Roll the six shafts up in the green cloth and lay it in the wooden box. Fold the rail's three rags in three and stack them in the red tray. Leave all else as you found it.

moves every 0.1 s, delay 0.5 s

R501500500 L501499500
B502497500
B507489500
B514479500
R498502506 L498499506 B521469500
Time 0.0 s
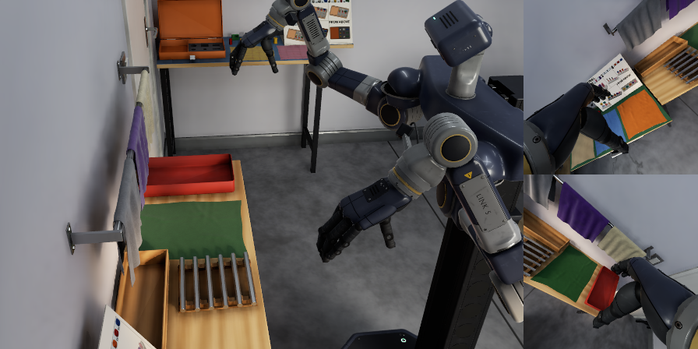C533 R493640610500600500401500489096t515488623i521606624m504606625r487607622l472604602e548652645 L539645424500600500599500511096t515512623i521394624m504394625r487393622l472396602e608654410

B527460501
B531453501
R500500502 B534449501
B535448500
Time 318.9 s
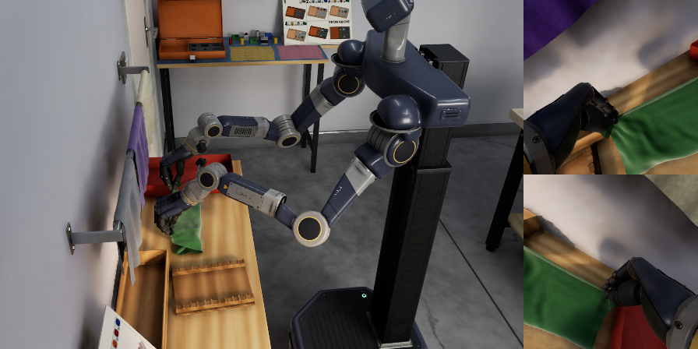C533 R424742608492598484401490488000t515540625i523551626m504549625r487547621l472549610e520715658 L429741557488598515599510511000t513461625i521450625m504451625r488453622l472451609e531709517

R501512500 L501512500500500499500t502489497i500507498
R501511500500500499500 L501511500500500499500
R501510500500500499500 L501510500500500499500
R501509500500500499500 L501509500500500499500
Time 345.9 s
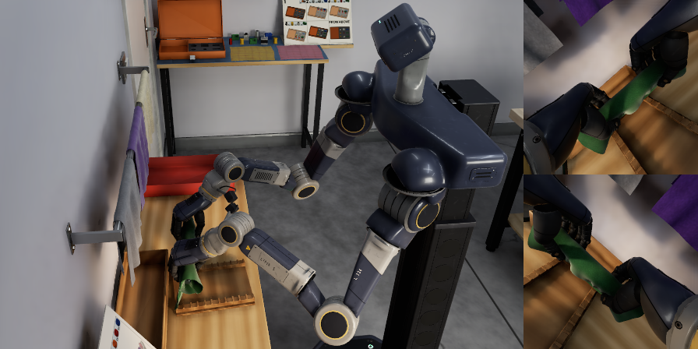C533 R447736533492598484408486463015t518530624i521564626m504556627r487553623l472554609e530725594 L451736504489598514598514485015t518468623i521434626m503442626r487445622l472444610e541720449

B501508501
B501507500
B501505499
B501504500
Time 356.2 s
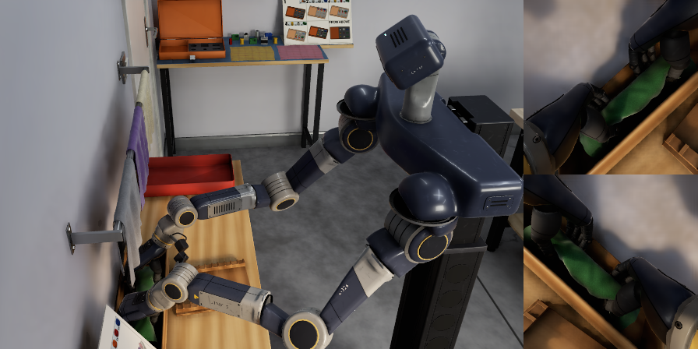C533 R420755508498599486407493463032t515521625i521569626m504568625r488569622l472571610e513715565 L424755478495599513599507486032t514478624i521430625m504432625r487431622l473429610e523709432

Rt500503499 Lt500493498r500501500l500501500
Lt500497500m500501500r500502500l500502500
Rt500502500 L501498500t500499500i500503500
Ri500499499 Lt500500501i500502500
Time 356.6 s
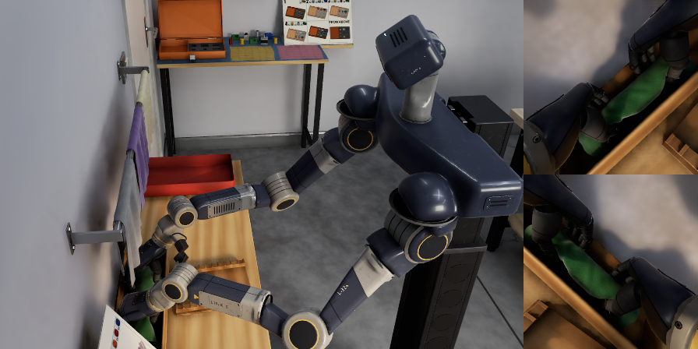C533 R420755507498599486407493463029t515524624i521568626m504568625r488569622l472571610e513715565 L424755478495599513599507486024t515472624i521432625m504433625r487436622l473434610e523709432

Rt500492500i500509499m500509500r500509500l500509500 Lt500501500i500501500m500499500r500499500l500499500
R502498500t500490500i500511499 L502498500t500505500i500497500m500495500r500493500l499493500
R503498500t500490500i500509500 L503498500t500510500i500492500m500490500r500488500l500489500
Rt500493500i500502501 L503498500t500511500i500491499m500490500r500488500l501488500
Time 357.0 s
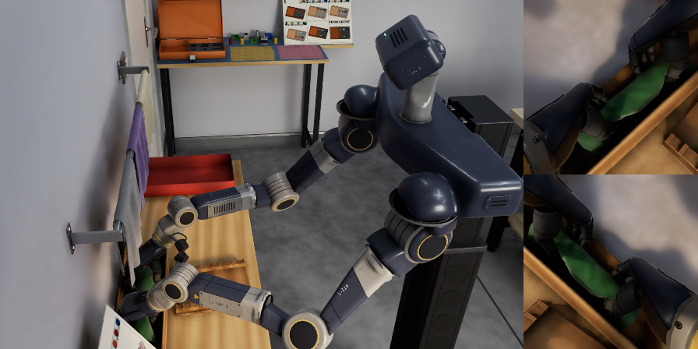C533 R421755508498599486407493463028t515525624i521568626m504568625r488569622l472571610e513715565 L424755478495599513599507486022t515470624i521433625m504434625r487438622l473436610e523709432

R503499500 L503498500t499509500i500493499r500491499l500491499
R503498500t500499500 L503498500
Rt500502500i500499500 Lt500501500i500499500
R502499500t500505500i500498500m500499500r500494500l500495500 Ll500499500
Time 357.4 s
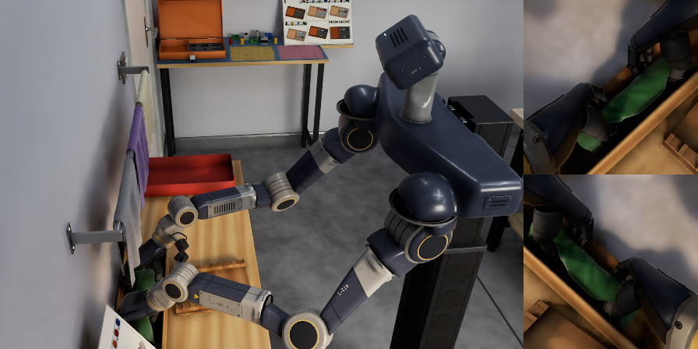C533 R421755507498599486407493463047t515516624i521578625m504577625r488578622l472579610e513715565 L424755478495599513599507486033t515477624i521428626m504429625r487431622l472429610e523709432

Rt501510499i500496499m500498499 Lt500499500i500501500
Rt500510499i500496499
Rt500507500m500498500r500497500l500497500 Lt500499500
Rt500502500
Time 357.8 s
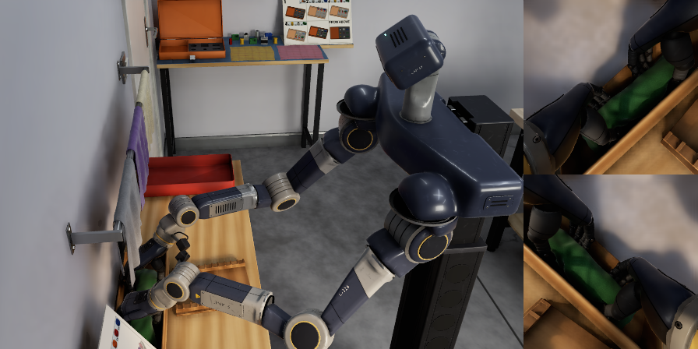C533 R422755508498599486407493463050t515513624i521578626m504577625r488578622l472579610e513715565 L425754478495599513599507486048t515485624i521421625m504423625r487422621l472421609e524710432

Rr500497500l500497500
Ri500499500m500498500 L501500500
Rt499500500 Lt500499500
hold
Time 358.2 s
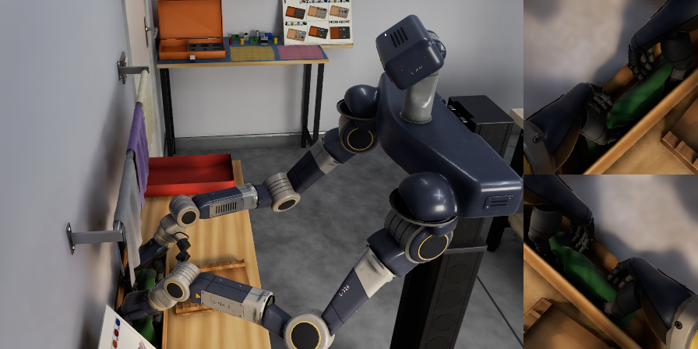C533 R422755508498599486407493463039t515521624i521574625m504575624r488572622l472574610e514715565 L425755478495599513599507486047t515485624i521422625m504423625r487422621l472420609e524710432

Rr500499500l501499500
hold
hold
Lt500499500
Rt501500500 Lt500498500
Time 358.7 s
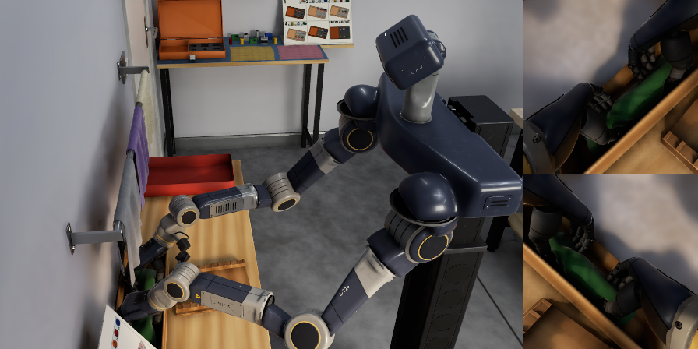C533 R422755507498599486407493463039t515520624i521573625m504574625r488569622l472571610e513715565 L425755478495599513599507486047t515484624i521422625m504423625r487422621l472420609e524710432

hold
R501497500 L501497500
R501495501 L501494500
R501491501 L501490500
R502487500t500497500i500504500m500504500r500510500l500510500 L501488500
R502485500 L501486500500500501500
R501484500e495495504 L502485500t500501500
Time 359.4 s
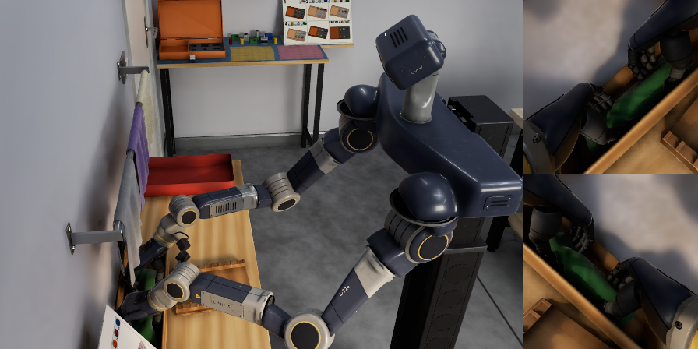C533 R422755508498599486407493463039t515519624i521573625m504574625r488568622l473570610e513715565 L425755478495599513599507486046t515484624i521422625m504423625r487422621l472420609e524710432

R501485500499500501500 L502485499
R502485501 L502485499500500501500
R504487502500501502500 L504486499500500502500
R506487502499501503500 L506487499501499503500
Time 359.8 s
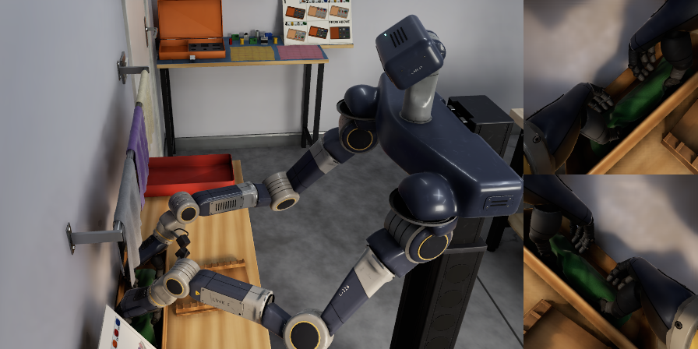C533 R422750508498599486407493463042t515518624i521575625m504575625r488574622l473576610e513715566 L425750478494599513599507486046t515483624i521422625m504423625r487422621l472420609e523709431

R509488503498502504500 L510488499501498504500
R511488505498503505500 L513488498501497505500
R513489505498503506500 L514488498501497506500
R514489505498502506500 L514489497501498507500
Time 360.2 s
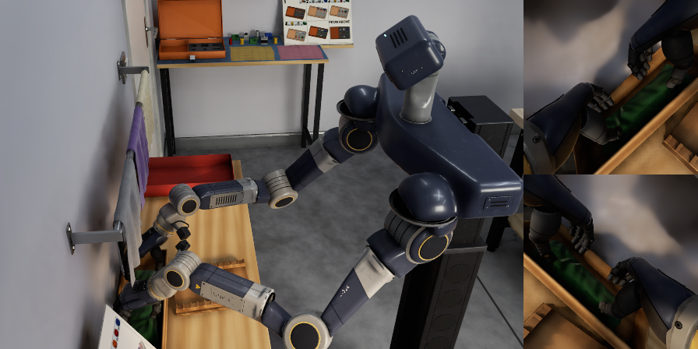C533 R422744508496599485407491464046t515516624i521577625m504577625r488578622l473580610e512714568 L425744478493599513599509486047t515484624i521422625m504423625r487422621l472420609e524709430

R514488505498503507500 L514489497500498508500e517511495
R515488506498503509500 L515489497500497509500e518512496
R516488507498503510500 L517488496500496510500
R518487508498504511500 L519487495500496511500
